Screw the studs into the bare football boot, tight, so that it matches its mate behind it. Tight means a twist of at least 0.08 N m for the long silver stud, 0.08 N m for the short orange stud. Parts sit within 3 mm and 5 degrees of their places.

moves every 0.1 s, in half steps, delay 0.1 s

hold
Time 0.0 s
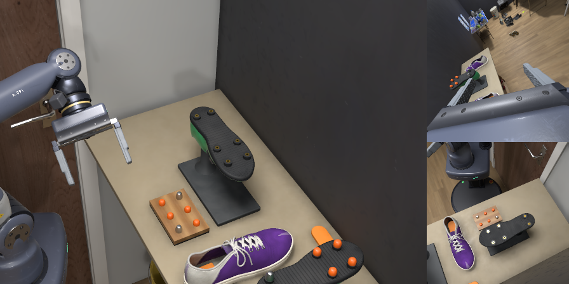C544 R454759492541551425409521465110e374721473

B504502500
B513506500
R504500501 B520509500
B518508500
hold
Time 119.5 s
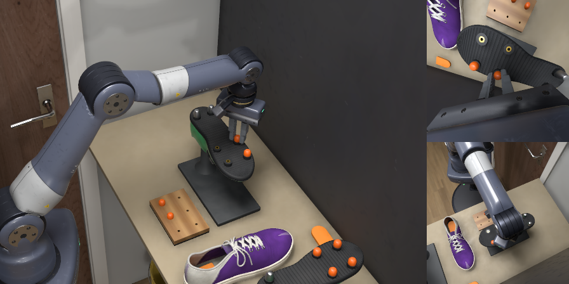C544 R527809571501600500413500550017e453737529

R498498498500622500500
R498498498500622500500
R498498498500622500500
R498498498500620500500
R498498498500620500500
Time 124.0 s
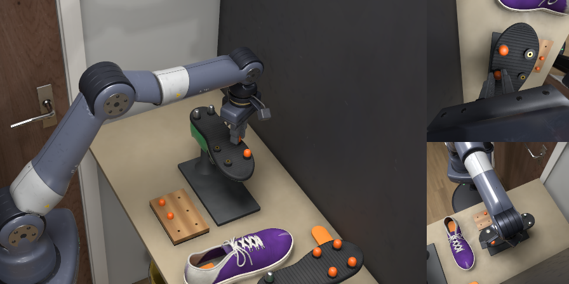C544 R527809571500600500441500419017e453737529

R498498498500618500500
R498498498500622500500
R498498498500618500500
R498498498500620500500
R498498498500622500500
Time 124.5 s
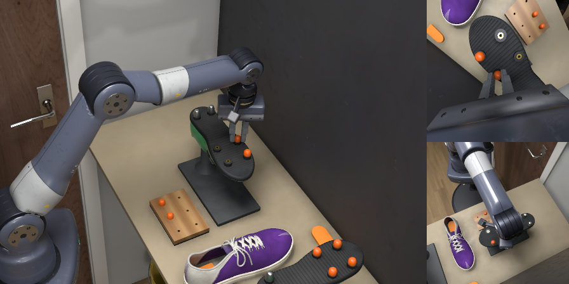C544 R527809571500600500402500518016e453737529

R498498498500620500500
R498498498500620500500
R498498498500618500500
R498498498500620500500
R498498498500620500500
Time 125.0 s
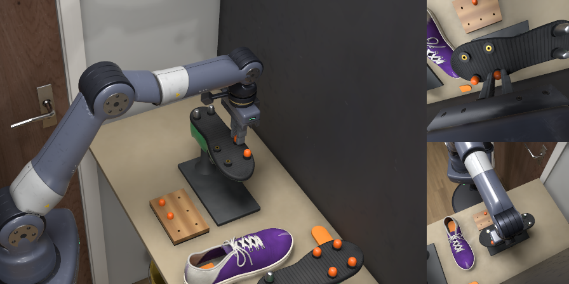C544 R527809571501600500463500593016e453737529

R498498498500622500500
R498498498500622500500
R498498498500622500500
R498498498500620500500
R498498498502622500500
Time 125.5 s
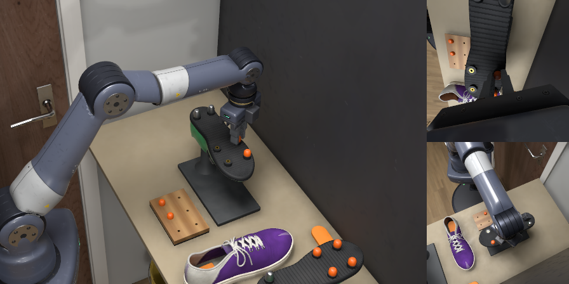C544 R527809571501600500567500574016e453737529

R498498498502620500500
R498500498500620500500
R498500498500620500500
R498500498500620500500
R498500498500614500500
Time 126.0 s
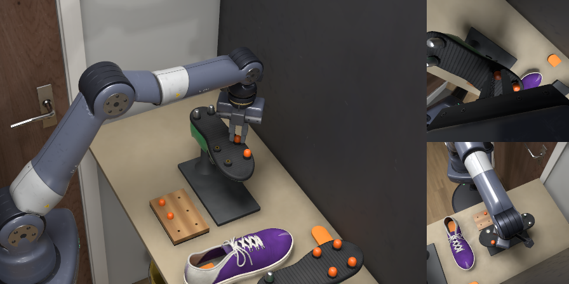C544 R527809571500600500596500472016e453737529

R498500498500568500500
R498500498500526500500
hold
hold
R498500498500500500510
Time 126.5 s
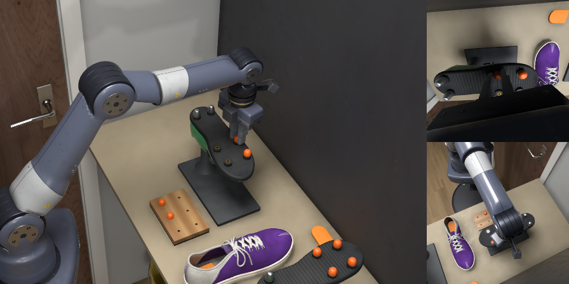C544 R527809571501600500567500426016e453737529

R498500498500494500508
R498500498500452500500
R498500498500406500500
R498498498500382500500
R498496498500378500500
R498498498500382500500
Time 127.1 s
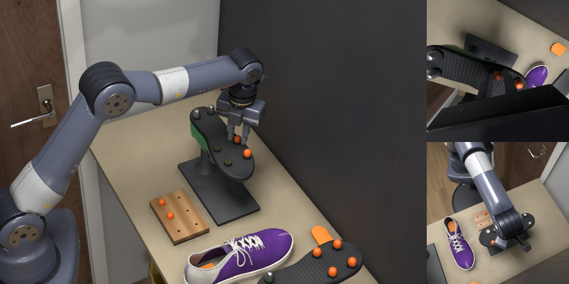C544 R527810571500600500597500475024e453737529

R498498498500380500500
R498498498500380500500
R498498498500378500500
R498498498500380500500
R497498497500380500500
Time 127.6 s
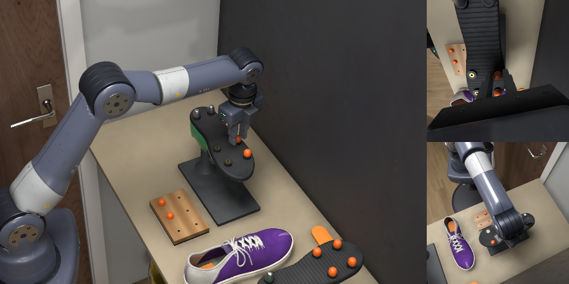C544 R527810571501600500565500576024e453737529

R497498497500380500500
R498498500500382500500
R498498500500380500500
R498498498500380500500
R498498498500380500500
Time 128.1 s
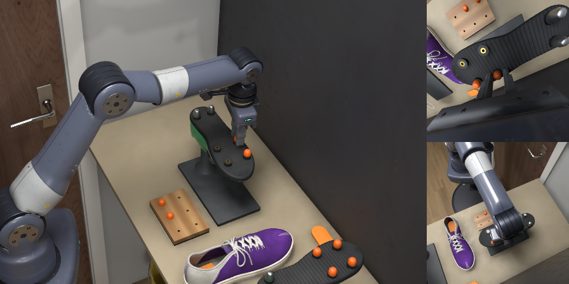C544 R527810571501600500459500591024e453737529

R498498498500380500500
R497498497500378500500
R497498497500382500500
R498498498500382500500
R498498498500380500500
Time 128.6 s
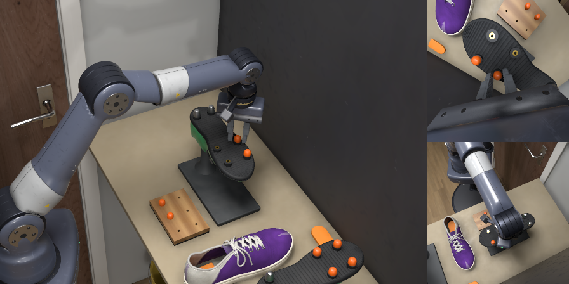C544 R527809571500600500400500492024e453737529

R498498498500380500500
R498498498500380498500
R498498498500380498500
R498498498500388500475
R498498498500428500500
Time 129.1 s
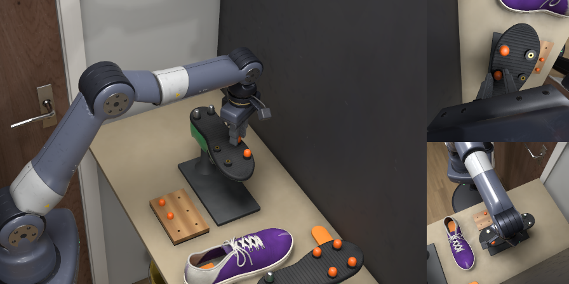C544 R527809571501600500454501411024e453737529

R498498498500480500500
R498498498500544500500
R498498498500594500500
R498498498500618500500
R498498498500622500500
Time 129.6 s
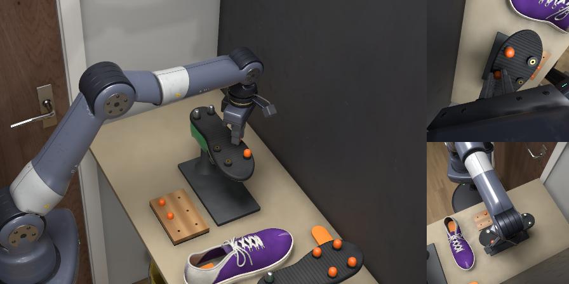C544 R527810571500600500451500413017e453737529

R498498498500620500500
R498498498500618500500
R498498498500620500500
R498498498500622500500
R498498498500620500500
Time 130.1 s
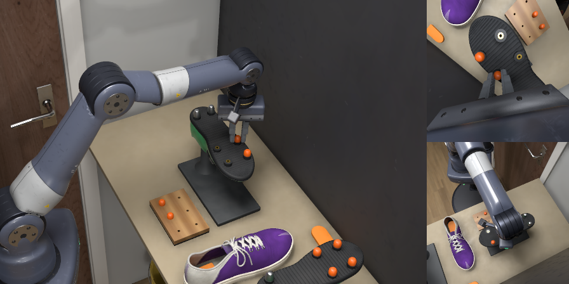C544 R527810571500600500400500507017e453737529

R498498498500620500500
R498498498500620500500
R498498498500622500500
R498498498500620500500
R498498498500622500500
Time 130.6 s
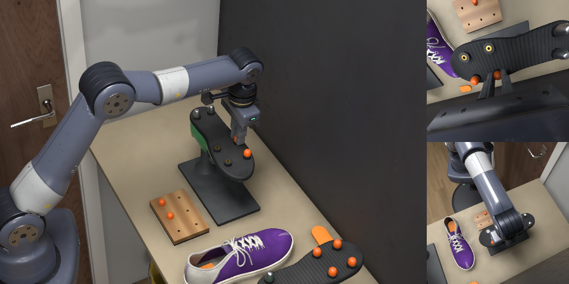C544 R527810571500600500462500593017e453737529

R498498498500622500500
R498498498500618500500
R498498498500618500500
R498498498500620500500
R498498498500620500500
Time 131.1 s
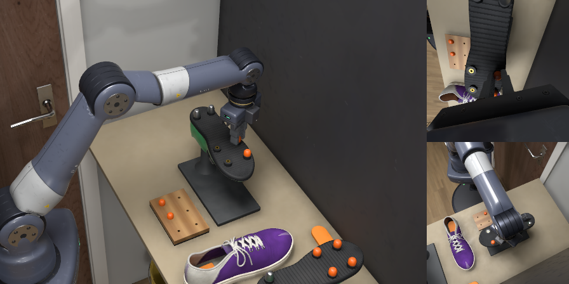C544 R527810571500600500567500574017e453738529

R498500498500622500500
R498500498500620500500
R498500498500618500500
R498500498500620500500
R498500498500612500500
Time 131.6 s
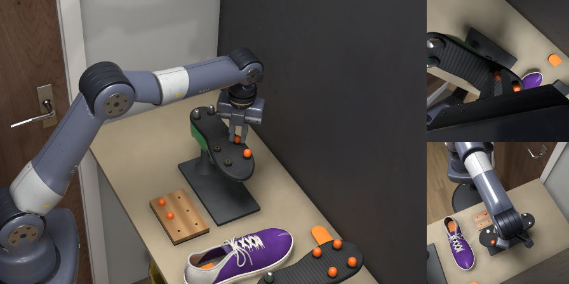C544 R527810571500600500596500471017e453737529

R498500498500568500500
R498500498500526500500
hold
hold
R498500498500500500510
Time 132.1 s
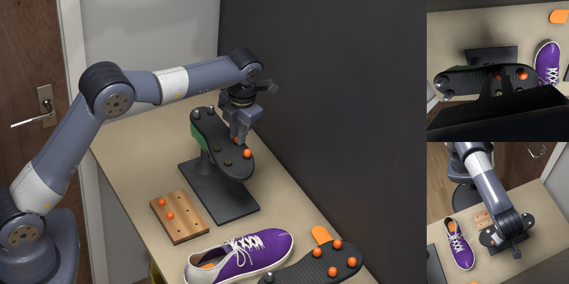C544 R527810571501600500567500426017e453737529

R498500498500494500508
R498498498500452500500
R498498498500406500500
R498498498500384500500
R498498498500380500500
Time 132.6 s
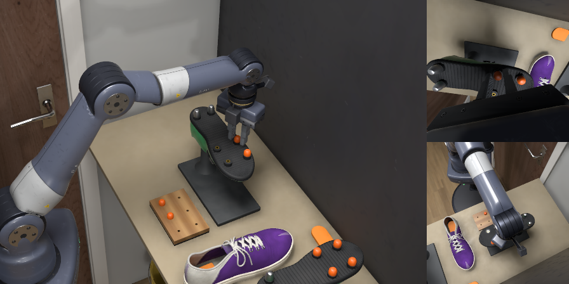C544 R527810571500600500588500453025e453737529

R497498497500380500500
R497498497500380500500
R498496498500380500500
R498498498500380500500
R498498498500380500500
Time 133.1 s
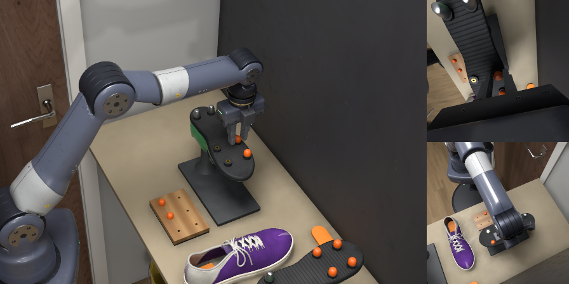C544 R527810571500600500580500560025e453737529

R498498498500382500500
R498498498500380500500
R498498498500380500500
R498498498500378500500
R498498498500382500500
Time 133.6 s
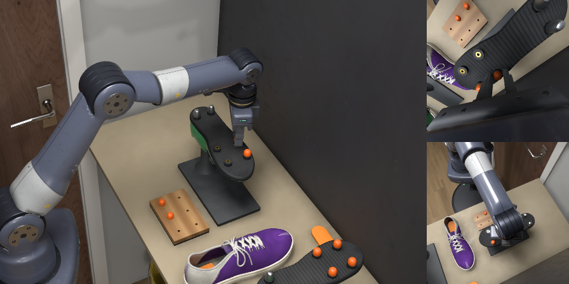C544 R527810571501600500480500598025e453737529

R497498497500380500500
R497498497500382500500
R498498498500380500500
R498498498500378500500
R498498498500380500500
